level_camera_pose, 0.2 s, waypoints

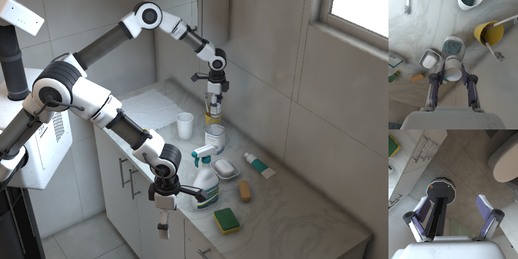R -74 1016 963, 0 100 0, -17 0 -99, 96. L 84 1129 1700, 0 100 0, 41 0 91, 36. Camera 1346, 0 59 81, 100 0 0
R482754491500600500483500401096 L521782675500600500541500591036

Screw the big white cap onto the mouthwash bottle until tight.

L521785675500600500541500591024
